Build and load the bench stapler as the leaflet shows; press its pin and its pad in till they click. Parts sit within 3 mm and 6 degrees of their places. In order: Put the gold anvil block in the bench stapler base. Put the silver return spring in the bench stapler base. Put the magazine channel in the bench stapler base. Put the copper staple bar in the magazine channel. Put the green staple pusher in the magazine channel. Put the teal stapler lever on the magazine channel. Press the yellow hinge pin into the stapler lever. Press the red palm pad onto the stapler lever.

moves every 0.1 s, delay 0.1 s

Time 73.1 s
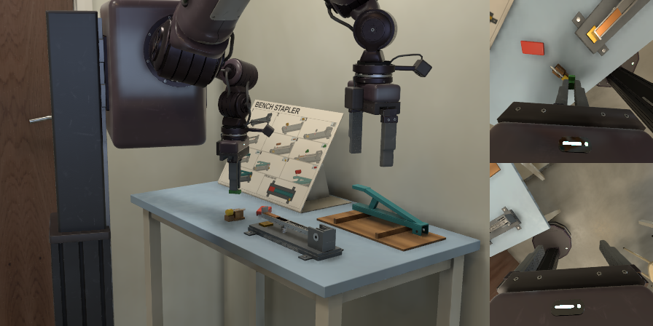C512 R551560530500600500525500403110e504470475 L497606659500600500463500407011e449518711

L535493461500524500500e574487489
L535493462500524500500e570478480
L535494462500524500500e564477474
L533496463500523499500e557478468
L526507470499519499500e543489471
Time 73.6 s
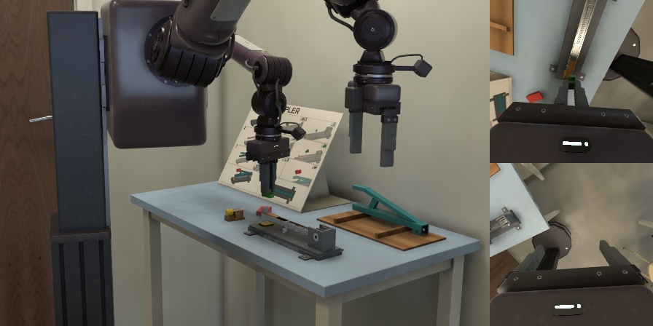C512 R551560530500600500525500403110e504470475 L517603638500600500425500434011e486507698

L518518480499513500500
L508521491499506500500
L501516498
L499510501500500499500
L499505501
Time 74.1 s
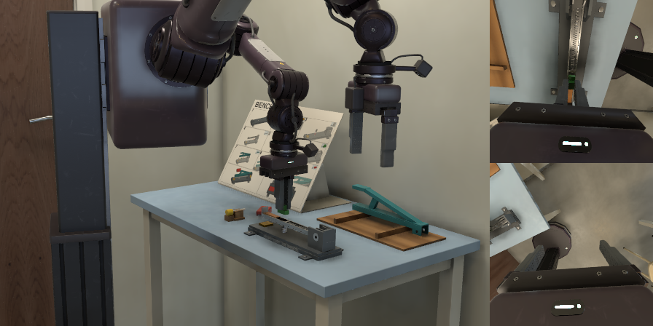C512 R551560530500600500525500403110e504470475 L522612632500600500418500443011e494510692

hold
hold
L499500500
hold
hold
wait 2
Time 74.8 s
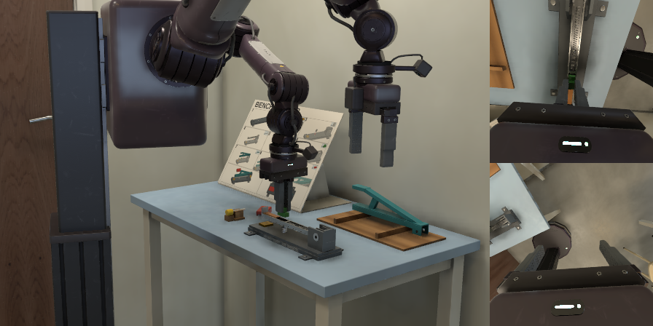C512 R551560530500600500525500403110e504470475 L522613632500600500418500443011e494510692

hold
hold
L498500501
L498500502
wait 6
L499500500
L499501500
L498502500
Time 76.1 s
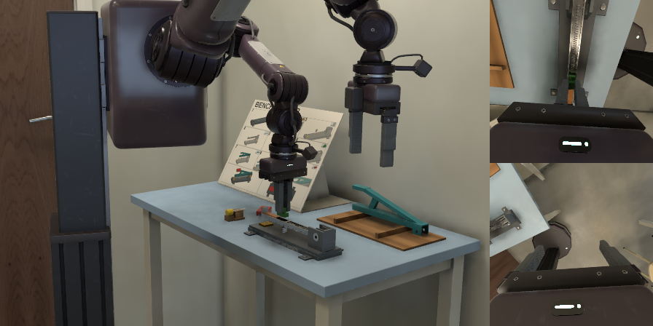C512 R551560530500600500525500403110e504470475 L522613633500600500418500443011e494511692

L499502500
hold
hold
hold
L499501499
L499502499
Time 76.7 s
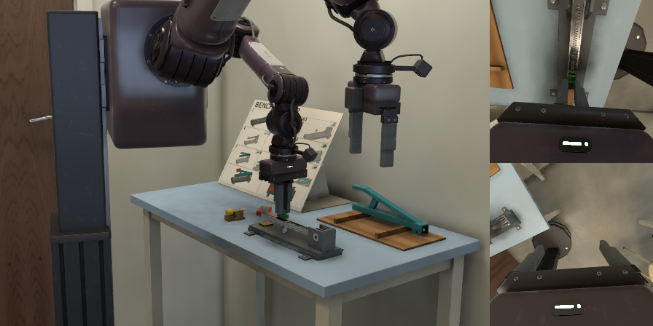C512 R551560530500600500525500403110e504470475 L522614632500600500418500443011e495511692

L499502500
L499503501
L499505500
L499505500
L499504500
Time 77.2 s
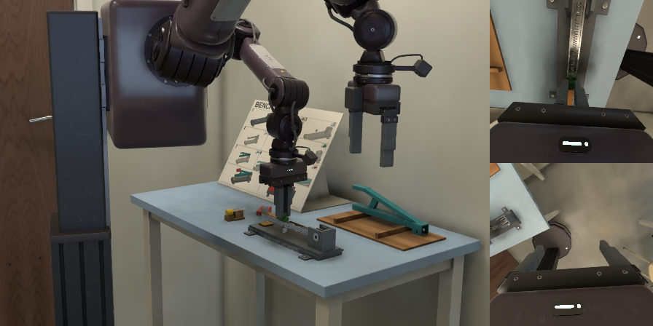C512 R551560530500600500525500403110e504470475 L522617632500600500418500443011e495512692

hold
hold
L499500501
hold
hold
L499500500500500500510
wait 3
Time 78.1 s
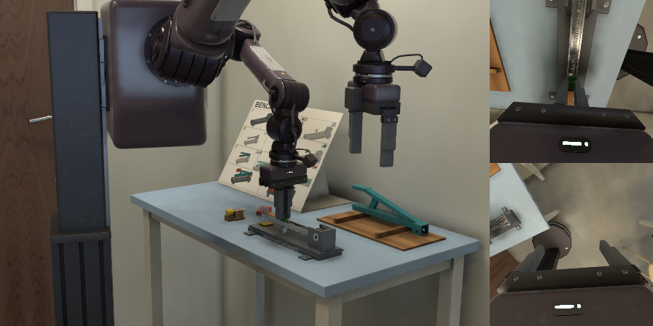C512 R551560530500600500525500403110e504470475 L522617632500600500418500443011e495513692

hold
hold
hold
hold
L499487501
L502475502
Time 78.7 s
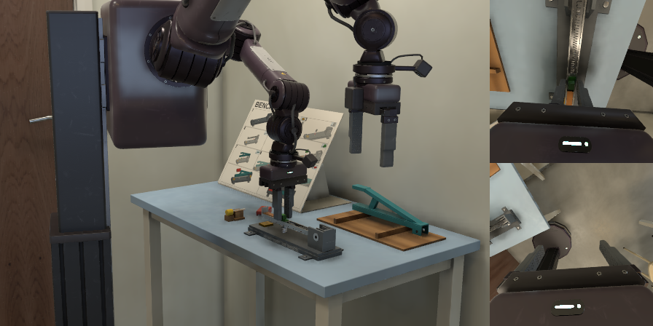C512 R551560530500600500525500403110e504470475 L522613633500600500418500443021e495512692

L515472506
L530476511500500500531
L540484514
L545491517
L547493518e513493487
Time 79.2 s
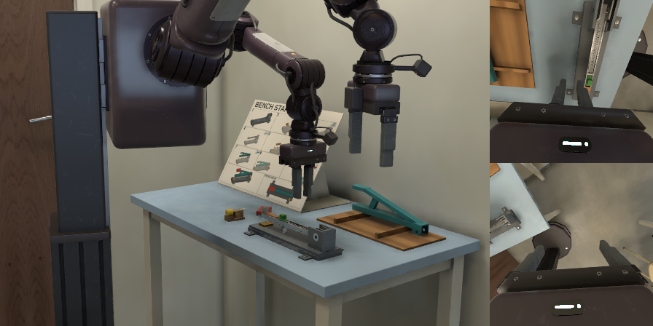C512 R551560530500600500525500403110e504470475 L539604638500600500418500443023e496506691

L547494517
L546494517
L546494517
L546494517
L546494517
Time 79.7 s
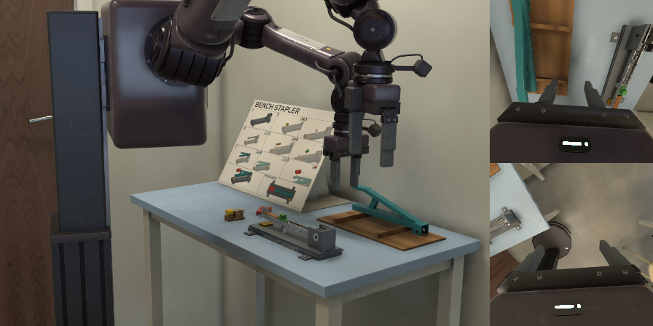C512 R551560530500600500525500403110e504470475 L566601648499600500418499443052e505505680

L546494518
L545496518500500500500
L539507516
L530518511
L516521506e512523464
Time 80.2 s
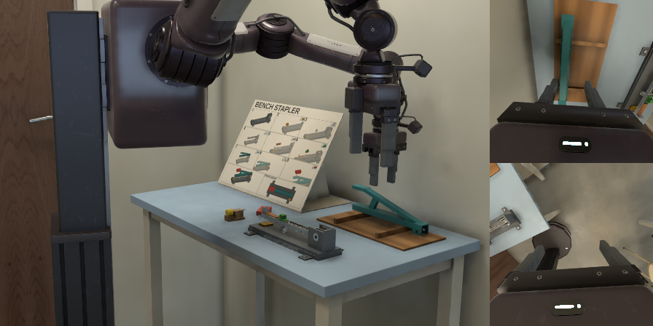C512 R552560530500600500525500403110e504470475 L590605656499600499418499443052e517513657

L504518502e504514483
L497510502e501509494
L496503502e501507496
Le501504496
hold
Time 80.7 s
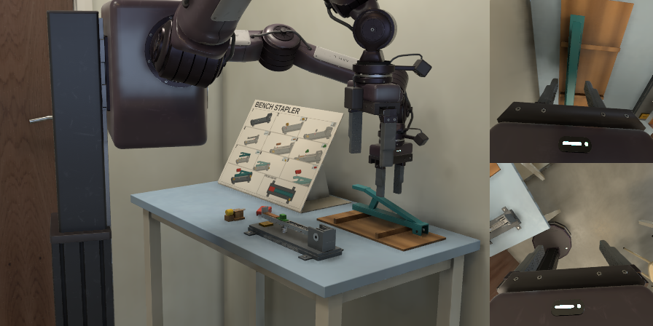C512 R551560530500600500525500403110e504470475 L591609656499600500418499443052e518516654

hold
L497500500
hold
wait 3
L496499501
L495499501
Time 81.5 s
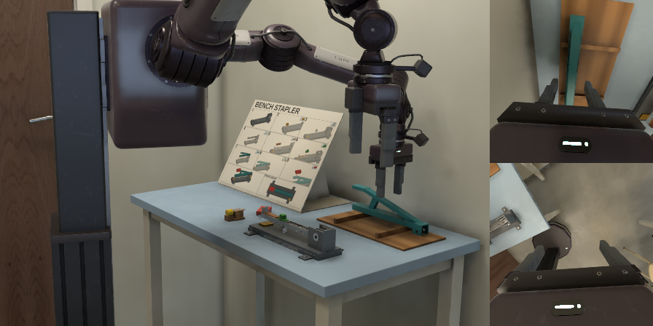C512 R551560530500600500525500403110e504470475 L591609656499600500418499443052e518516654

hold
hold
L497499500
hold
L497504500
L498514500
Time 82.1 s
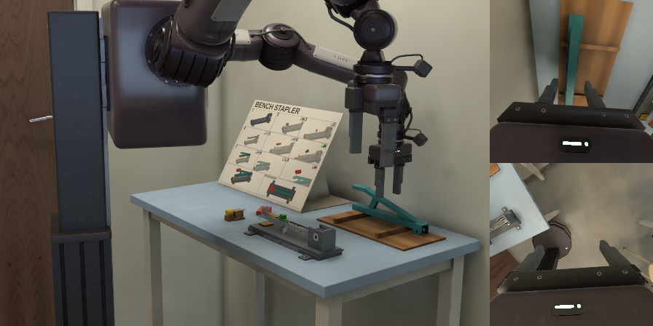C512 R551560530500600500525500403110e504470475 L590610656499600500418499443052e518516655

L498523500
L497527500
L497526500
L497520500
L497511500
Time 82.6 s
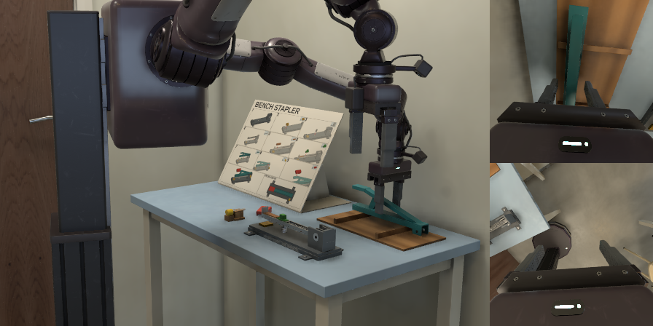C512 R552560530500600500525500403110e504470475 L590622656499600500418499443052e518527648

L497504501
hold
hold
L496499500500500499460
L496499500500500499460
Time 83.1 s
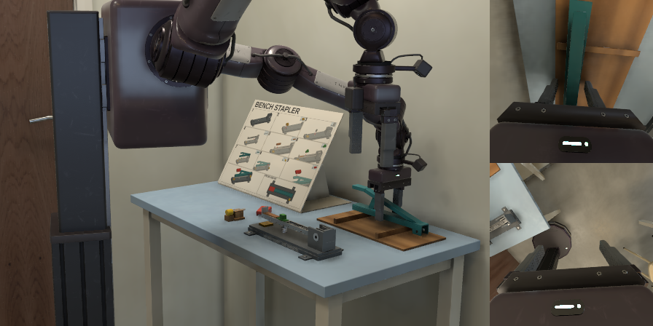C512 R551560530500600500525500403110e504470475 L591625656500600500418500443052e518528647

L496498501500500500460
L497498501500500500460
L497499500500500500468
hold
hold
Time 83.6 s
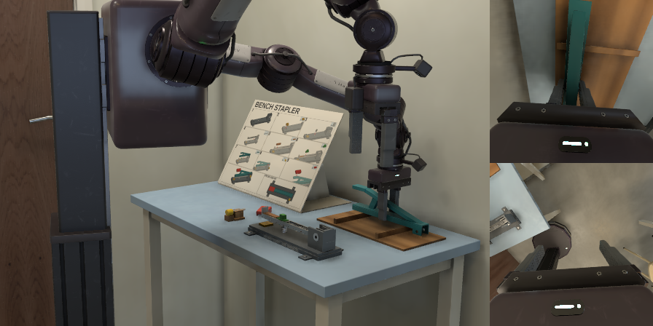C512 R551560530500600500525500403110e504470475 L591624656500600500418500443027e518528647

hold
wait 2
L496487500
L493475499
L485472496
L476474491e491477539
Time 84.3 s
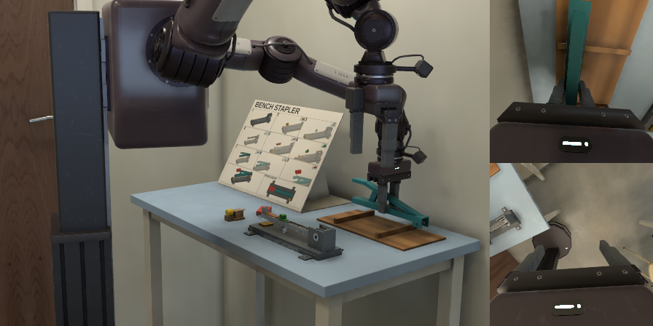C512 R552560530500600500525500403110e504470474 L587616654500600500418500443027e517519657

L471476488e488483538
L463482483
L457487479
L454487477
L453488477
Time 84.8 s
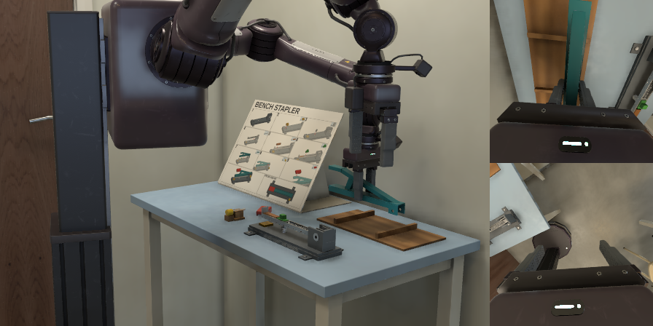C512 R551560530500600500525500403110e504470474 L568608645500600500418500443027e507511678

L452488477e485490519
L452488478e487490515
L453489477e490486510
L453489477e493485505
L452489477e495490503
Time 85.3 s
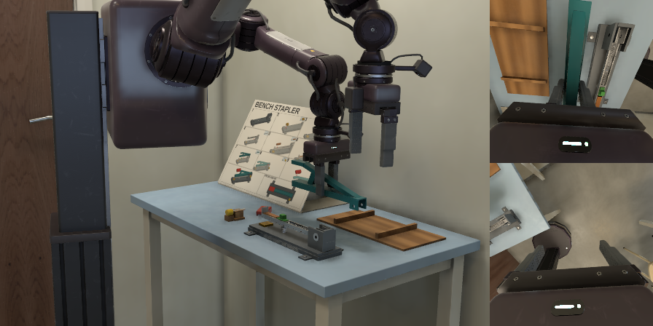C512 R551560530500600500525500403110e504470475 L540601632500600500418500443027e500504686

L455492478e496496504
L464505483e501505500
L475518489e505511496
L487520495
L496515499
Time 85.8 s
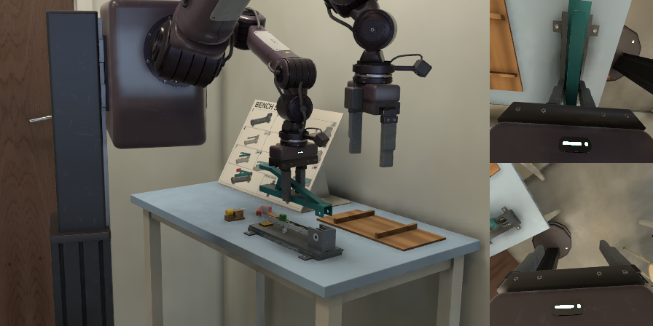C512 R551560530500600500525500403110e504470475 L526606625499600500418500443027e500507687

L499508500
L498503500
L498500500
hold
hold
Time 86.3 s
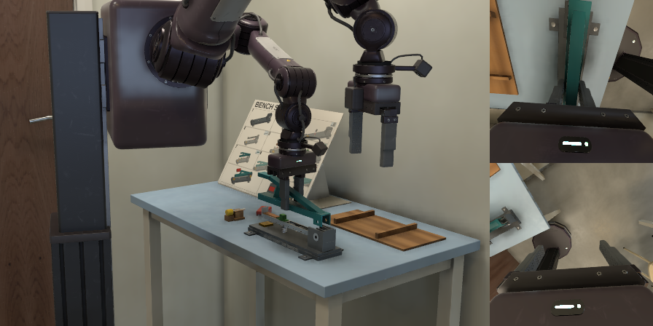C512 R551560530500600500525500403110e504470475 L526609625499600500418499443027e500508687

hold
hold
L499499500
hold
hold
L499499501
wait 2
L500499501
L501499501
hold
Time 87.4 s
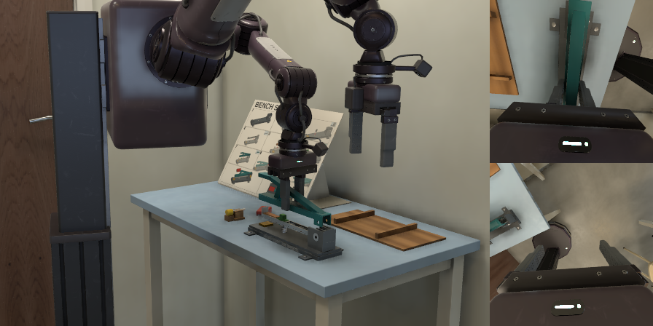C512 R551560530500600500525500403110e504470475 L527609625499600500418499443027e500509686

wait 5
L499499500
L498500500500501499500
L498502500
L499502500499500499500
hold
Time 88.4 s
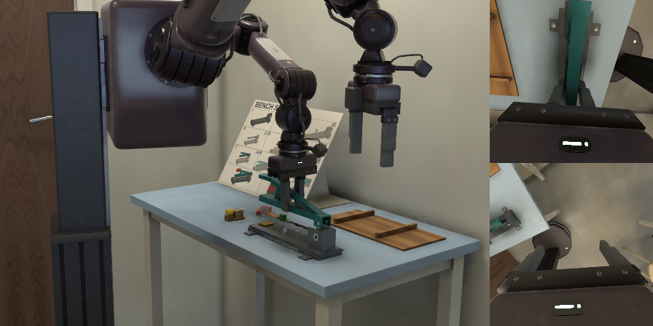C512 R551560530500600500525500403110e504470475 L527610625501600499417500444027e500509687

L498499501
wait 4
L499499501
hold
hold
L499499500
hold
hold
hold
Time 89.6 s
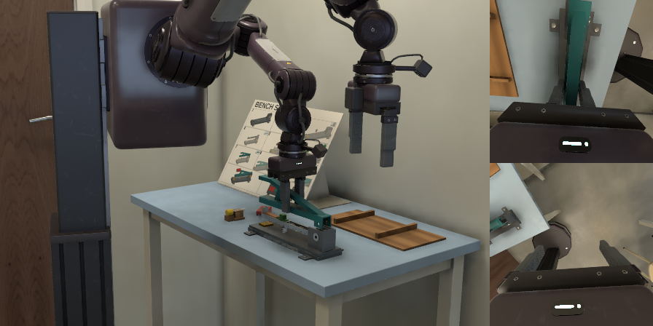C512 R551560530500600500525500403110e504470475 L527610625501600499417500444027e500509687

hold
L499499501500499500500
L499500501
hold
L499501500
L499501500
L499501500
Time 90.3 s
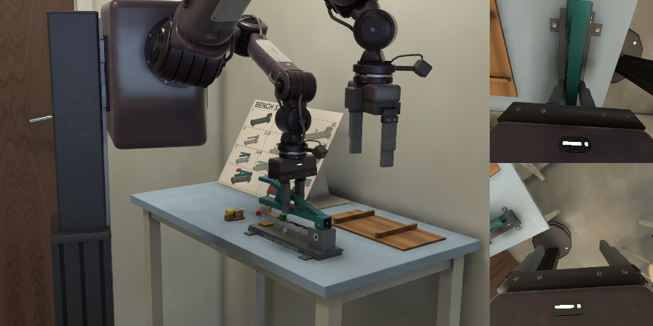C512 R551560530500600500525500403110e504470475 L527611625501600499418500443027e500510687

L499501500
L498502501
hold
L499500501
hold
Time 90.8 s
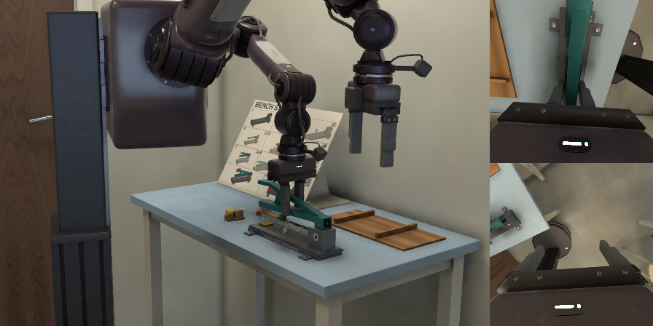C512 R551560530500600500525500403110e504470475 L527612625501600498418500443027e500511687

hold
L499497500
L499495500
L499494500501500500500
L498495500502500501500
L498496500
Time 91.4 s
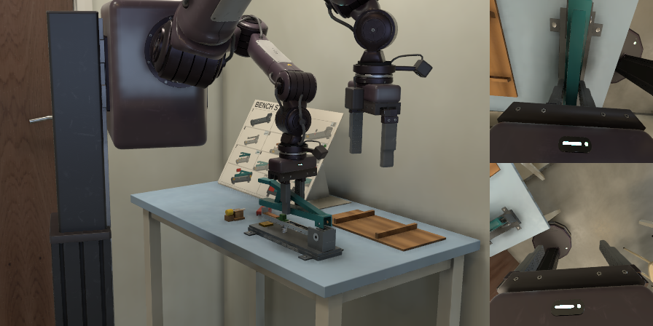C512 R551560530500600500525500403110e504470475 L527611625500600500418500443027e501510686

L499497500501500501500
L499498501501500501500
L499499501
hold
hold
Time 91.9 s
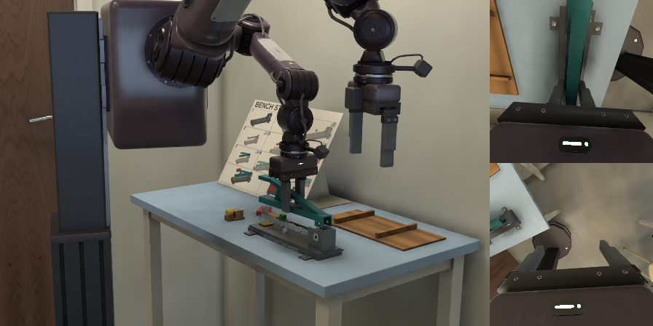C512 R551560530500600500525500403110e504470475 L527610625499600502418500443027e501509685

hold
L499500500
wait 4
L498499500
L498500500500501500500
hold
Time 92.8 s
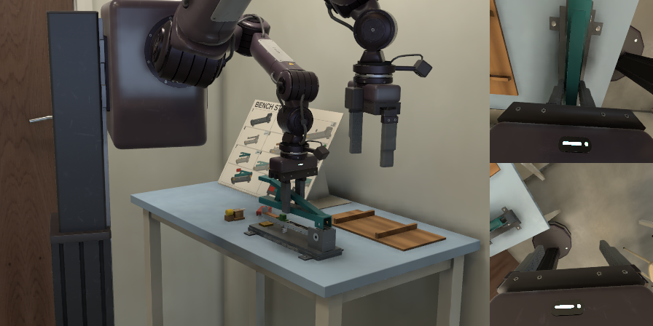C512 R551560530500600500525500403110e504470475 L526611625499600502417500444027e502510685

hold
hold
hold
hold
hold
L499498501
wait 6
L499499501
L499500501
L499501501
L499501500
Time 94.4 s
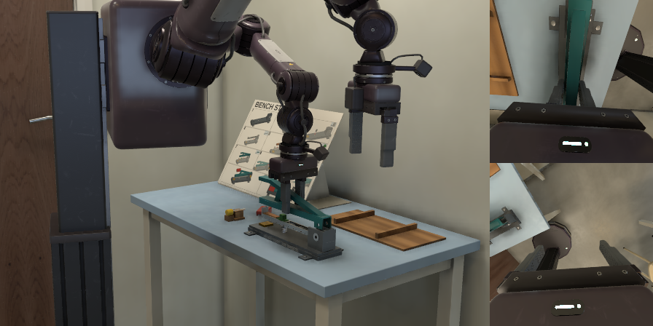C512 R551560530500600500525500403110e504470475 L527611626499600502417500444027e501510685

L499501500
L499501500
hold
hold
L499499501
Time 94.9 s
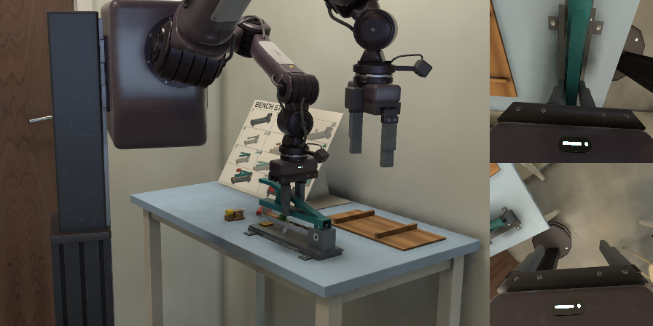C512 R551560530500600500525500403110e504470475 L527612626499600502417500444027e502510685

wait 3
L498500500
L498501499
L498501500
L499500500
L499500500
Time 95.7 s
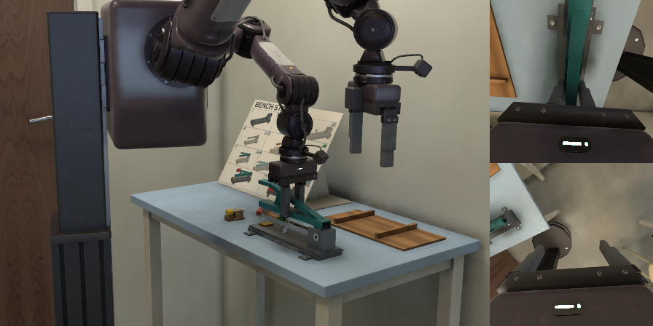C512 R551560530500600500525500403110e504470475 L526613625499600502417500444027e502511685

hold
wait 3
L499499501
L499501501
L499502500
L499502499
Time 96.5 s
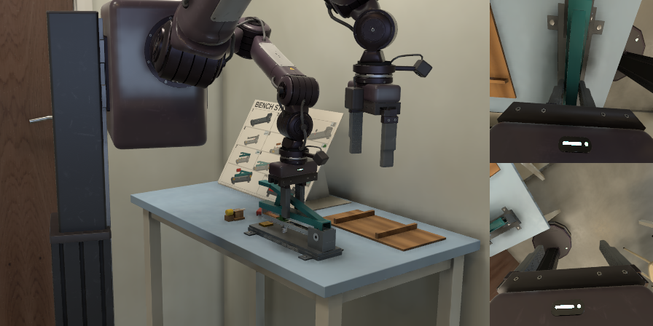C512 R551560530500600500525500403110e504470475 L527614625499600502417500444027e502512685

L499503500
L499503500
L499503500501500500500
L499502500
L499502500501500501500
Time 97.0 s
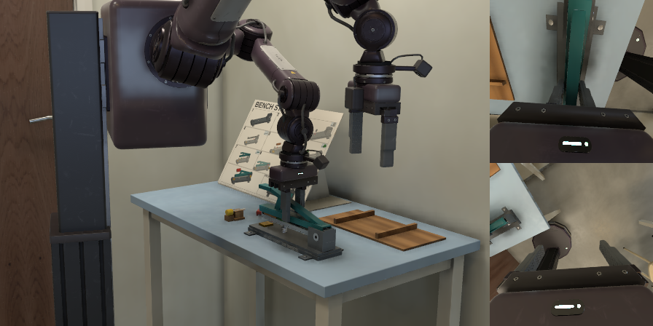C512 R551560530500600500525500403110e504470475 L527616625499600502417500444027e503513684

hold
L499500501
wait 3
L499500500500500500510
hold
hold
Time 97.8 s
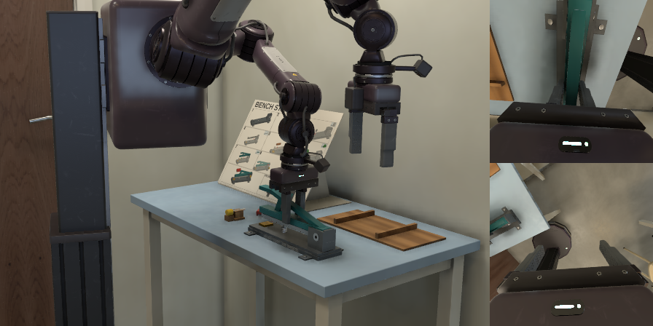C512 R551560530500600500525500403110e504470475 L527617625498600503417500444027e504513683

hold
hold
hold
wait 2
L499488501
L499474501
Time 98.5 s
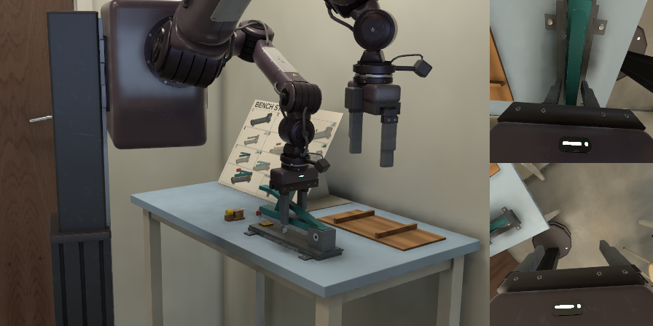C512 R551560530500600500525500403110e504470475 L527615625498600503417500444037e503512683

L498462501500499499500e494476505
L495457504500496500503e491466505
L487466513500486500500e483472512
L477479524500475500500e471488526
L472491530499469500500e465501530
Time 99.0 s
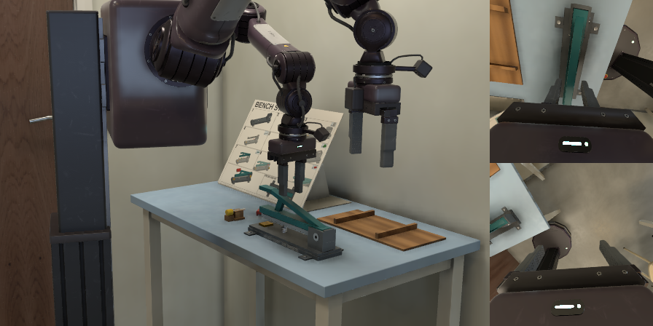C512 R551560530500600500525500403110e504470475 L523598629498600503427500432037e494500691

L471499532499467500500e462506530
L471502532500467500500
L471501531500467499500
L471501530500467499500
L471501530500468500500
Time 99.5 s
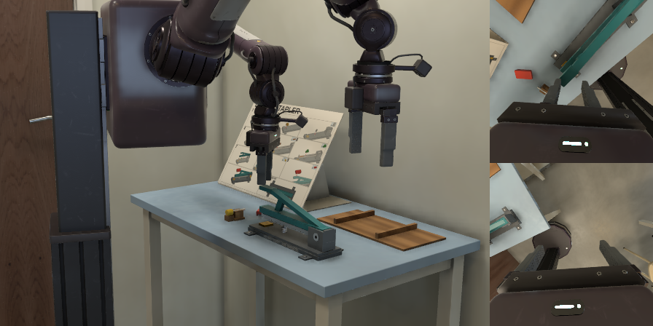C512 R551560530500600500525500403110e504470475 L508597646499600500482499402040e469504706

L471502531501468500500
L472503531501467499500
L472509531500467499500
L473518529500470500500
L480529520501478500500
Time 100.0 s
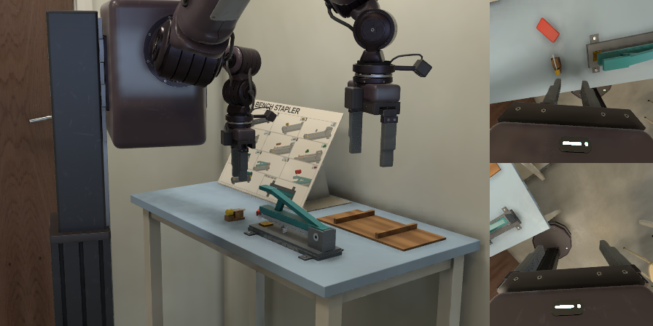C512 R551560530500600500525500403110e504470475 L493601664500600499544499410040e437514711

L489536512501487500500
L496532505
L499522501
L499511499
hold
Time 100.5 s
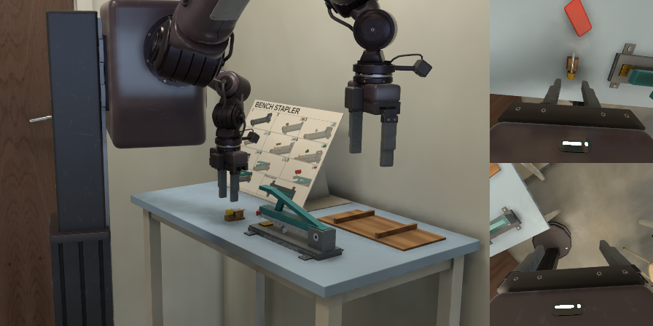C512 R552560530500600500525500403110e504470475 L489617669499600500558500419040e436516710

hold
L499499499500499500500
hold
hold
L499499500
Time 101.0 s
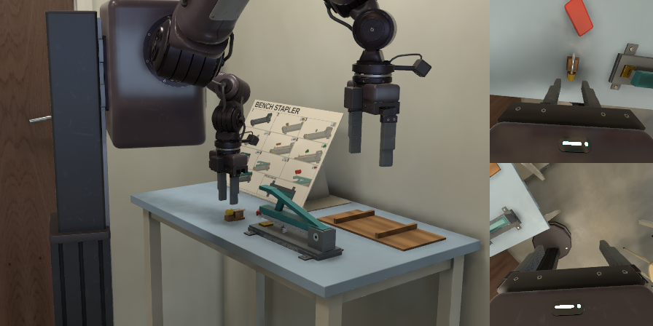C512 R551560530500600500525500403110e504470475 L488617669500600500559500419040e437516711

hold
hold
hold
hold
hold
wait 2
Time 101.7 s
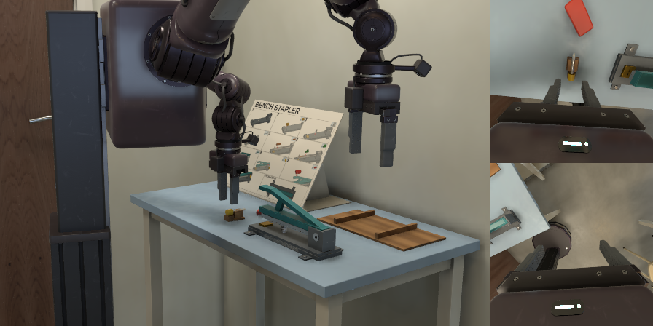C512 R551560530500600500525500403110e504470475 L488617669500600500559500419040e436516710

L500499498
hold
hold
hold
L498510499500502500500
L498520499500503500500
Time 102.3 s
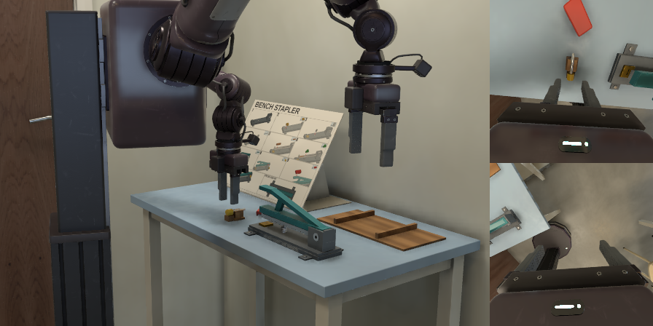C512 R551560530500600500525500403110e504470475 L489617668500600500558500419040e438516711

L499520499e508506501
L500514500
L499507500
hold
hold
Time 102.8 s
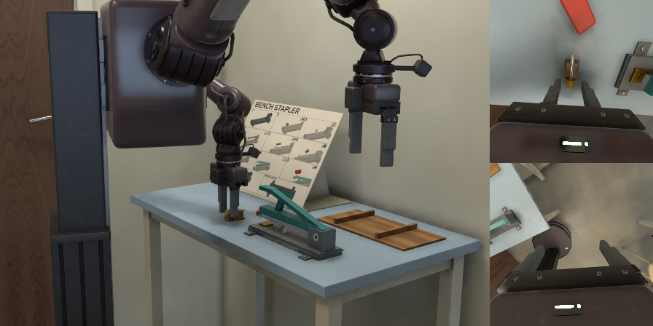C512 R551560530500600500525500403110e504470475 L489625668499600500556500417040e441518711

L499499499500500499460
hold
hold
hold
hold
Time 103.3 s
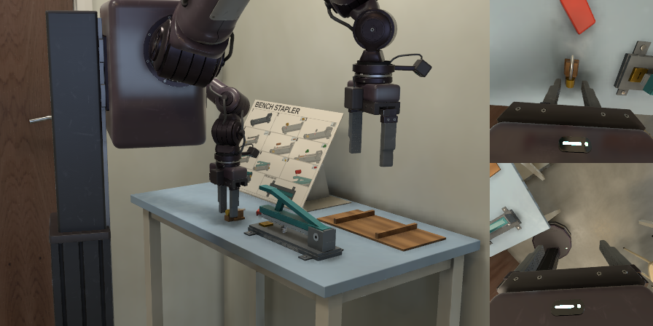C512 R551560530500600500525500403110e504470475 L488625668500600500556500417039e440518711

hold
hold
hold
hold
hold
L500487498
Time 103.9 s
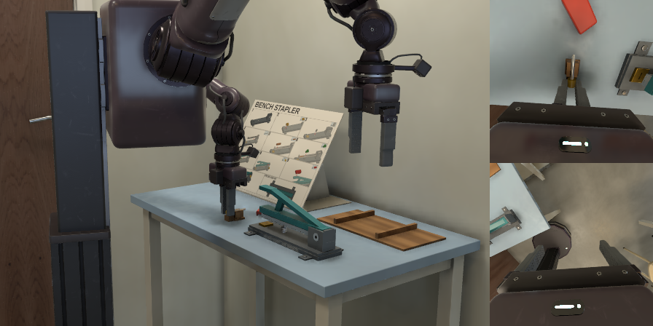C512 R551560530500600500525500403110e504470475 L488625668500600500557500418014e440518711

L501473498
L502461494
L505456488
L510459478
L515466468
